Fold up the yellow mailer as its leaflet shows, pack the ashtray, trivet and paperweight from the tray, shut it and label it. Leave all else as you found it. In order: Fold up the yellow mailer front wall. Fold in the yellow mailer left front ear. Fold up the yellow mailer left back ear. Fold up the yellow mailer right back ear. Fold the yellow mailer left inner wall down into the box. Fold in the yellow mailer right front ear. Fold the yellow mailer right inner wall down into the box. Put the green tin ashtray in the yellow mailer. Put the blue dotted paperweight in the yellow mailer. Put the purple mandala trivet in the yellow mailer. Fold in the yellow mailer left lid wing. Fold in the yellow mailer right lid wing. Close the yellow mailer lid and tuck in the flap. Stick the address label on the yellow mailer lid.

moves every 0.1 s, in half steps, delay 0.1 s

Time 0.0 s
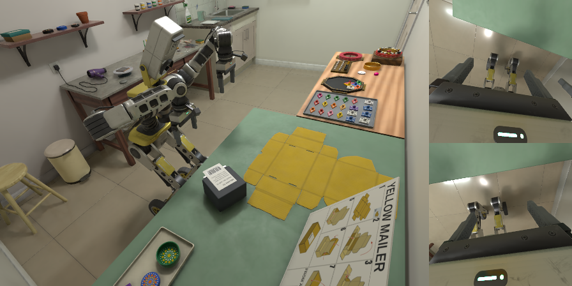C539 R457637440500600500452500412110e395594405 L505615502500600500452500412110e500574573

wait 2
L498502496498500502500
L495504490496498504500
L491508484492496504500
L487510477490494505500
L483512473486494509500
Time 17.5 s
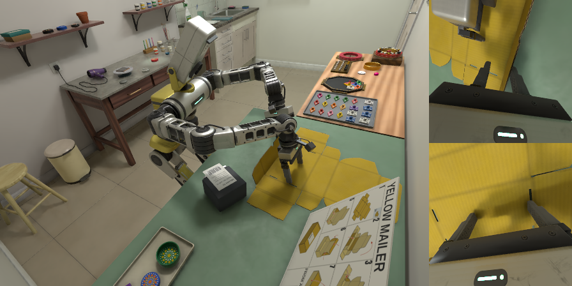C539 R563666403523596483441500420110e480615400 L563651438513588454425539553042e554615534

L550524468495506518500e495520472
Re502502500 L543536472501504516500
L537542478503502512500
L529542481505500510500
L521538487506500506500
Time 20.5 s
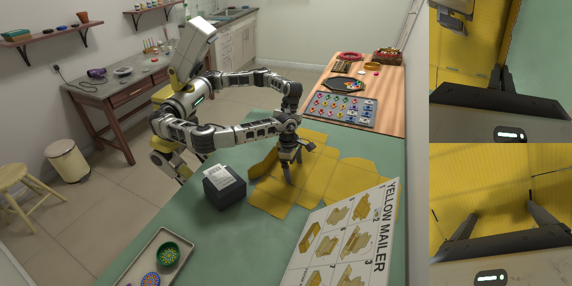C539 R563665403521597485442500419110e480613400 L559656441483595473418502558003e552617525

R502488530500494500500 L495500528500494500500e510490537
R503496558500488500500 L489498554500488500500e517490567
R502498572500486500500 L487498569500486500500e518496579
R502500572500486500500 L483500569502486500500e514506573
R504500572500486500500 L483500567502486500500e508502575
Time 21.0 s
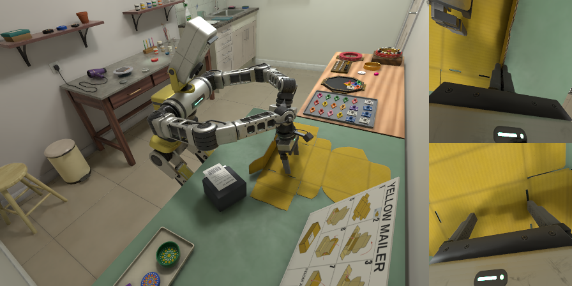C539 R563663417523596487449500414110e482611403 L556655454486595472413502550002e555616540

R504502572500486502500 L485502567502486500500
R502500572502486502500 L487502567502486500500
R503502566502486500500 L487502563502488502500
R502508542 L492502540
R501512514 L497504514502498500532
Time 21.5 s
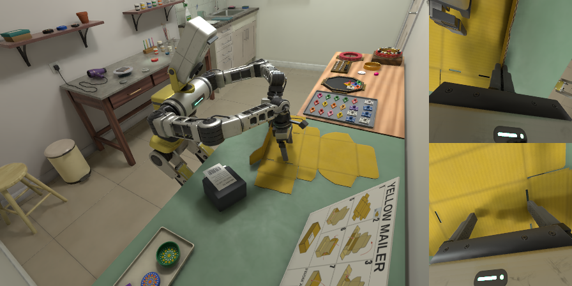C539 R564664434523597490460500408110e486612408 L553656470489595470408502540002e556617557

R500510500
L500504498500500500500
hold
R500502500 L500498500
R500508500 L500486500496494494500
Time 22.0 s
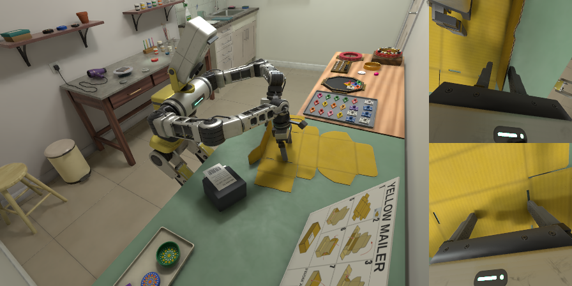C539 R564665434523597490460500409110e486612408 L553656470489595470408502540034e556617557

R500514500 L500474500491486490500
R500518500 L500470500487482487500
R500524500e500506498 L500468504487480489500
Re498502498 L497464520492476502500
L494462540495470514496
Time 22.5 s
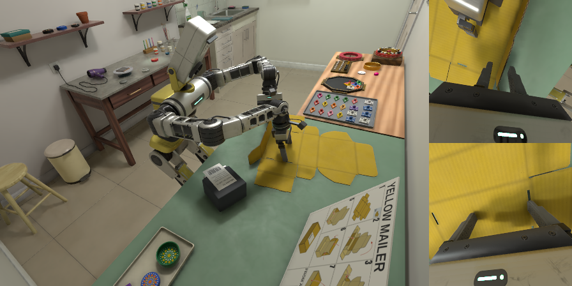C539 R564666434524596489460500408110e486612408 L552648472502592461403512523034e554614564

L487474557497468520500
L479490567499468522470
L471512565499466522500
L467528554499468522500
L478524531499482514500
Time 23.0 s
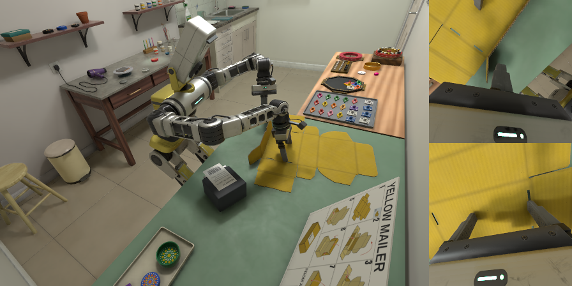C539 R564666434524596489460500408110e486612408 L547646487498591459400495495000e551615577

L494510510502494506500
hold
hold
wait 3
L504502498
hold
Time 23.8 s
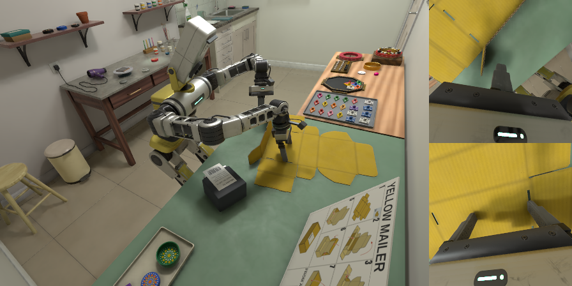C539 R564666434524596489460500408110e486612408 L545648490496591459401491490000e549617582

hold
hold
L510540504502488508500e495510514
L521574513503474514500e491520524
L541570522503468518500
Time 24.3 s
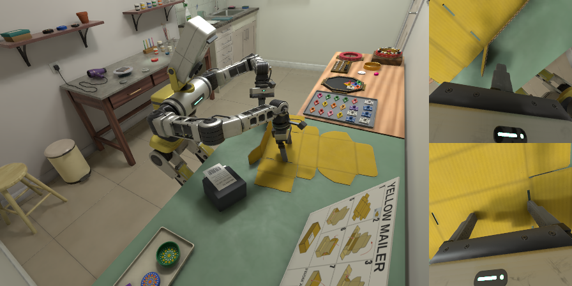C539 R564666434524596489460500408110e486612408 L547655491495591459403486481000e548619584

L559544525503470518500
L573530514505470520500
L580534494507468520500
L578538470507468522500
L569542451509468522500
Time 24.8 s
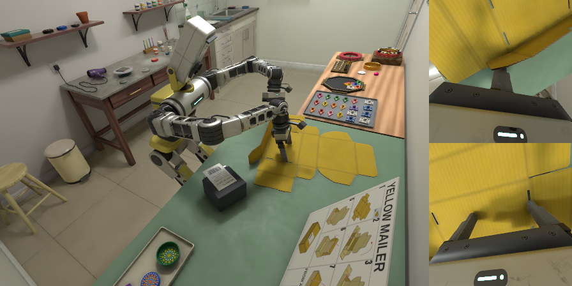C539 R564666434524596489459500409110e486612408 L565663491490591460416471454000e549622582

L542514428505468520500
L516500421505468518500
L496500426503468516500e517490437
L479498435503468516500e510486450
L466498450503470518500
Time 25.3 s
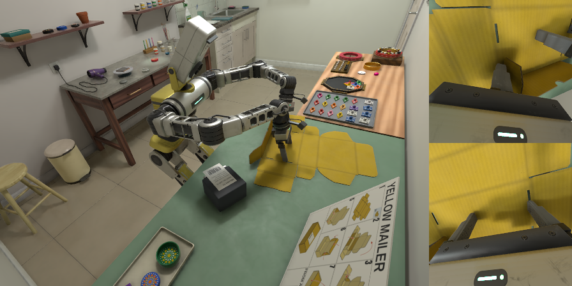C539 R564666434524596489459500409110e486612408 L567664473486591461439461431000e555621563

L458500462503470518500
L457502476503470518500
L459502486503472518500
L466502494501482512500
L474502499
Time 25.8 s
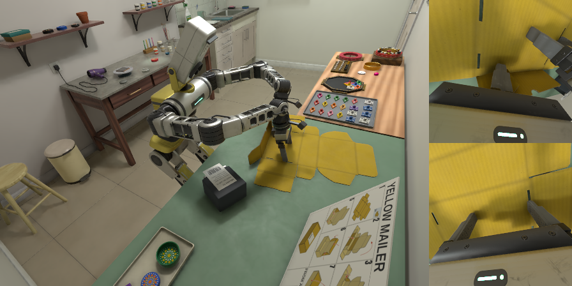C539 R564666434524596489459500409110e486612408 L556664467483590459464456418000e556621560

L486502501500498502500
L496502502
L530504507
L565504517
L574498538
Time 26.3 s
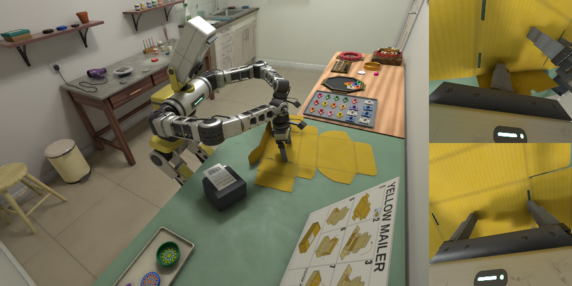C539 R564666434524597490460500408110e486612408 L562664469482589459465455418000e556621561

L563492557502500498500e492494538
L549488569505500484500
L539490568509500472500
L543492556515498473500
L556494537519496477500
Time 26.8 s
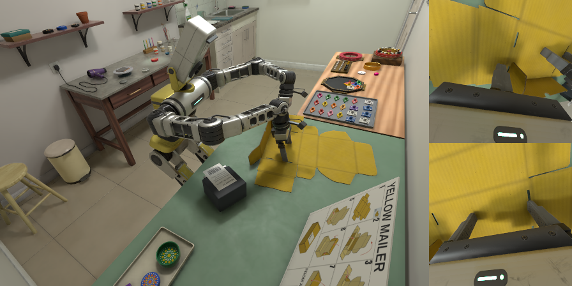C539 R564666434524597490460500408110e486612408 L575661485496593465460466415000e553619572

L566498503521496479500
L570504471521496479514
L572506454519494479500e514478413
L573506450519494479540
L573504450513496485540
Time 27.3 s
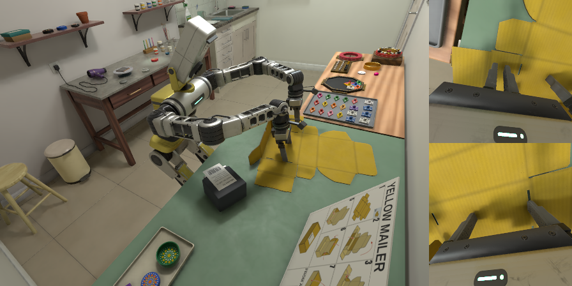C539 R564666434524597490460500408110e486612408 L591661481514597481459488409029e555615560

L564506453506500492540
L542506470
hold
hold
hold
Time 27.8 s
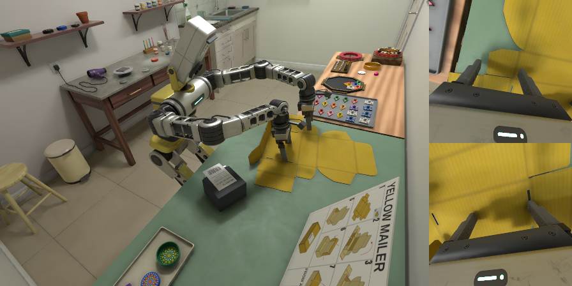C539 R564666434524597490460500408110e486612408 L601662473520597485459494409080e555614543

hold
L502504498
L502504496
L502504496
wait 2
R500526498 L498516500502498500500
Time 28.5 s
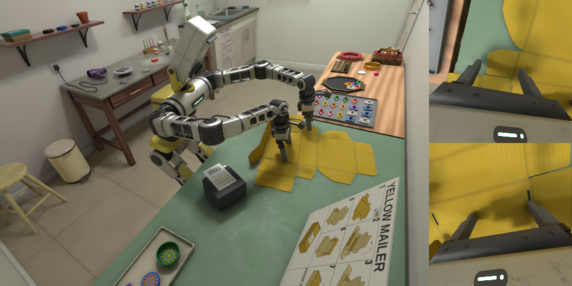C539 R564666434524597490460500408110e486612408 L602662473520597485459494409080e555615543

L496528500502496500500
L496528496
L497520490
L497512486
L495506484
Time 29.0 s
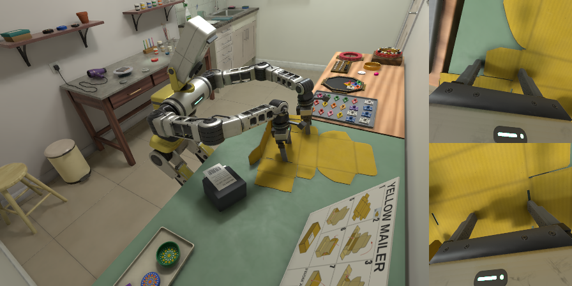C539 R564666434524596489460500408110e486612408 L600666472520597487461495408081e556616543

hold
L498504492
L500494494
L500482492
L499468488
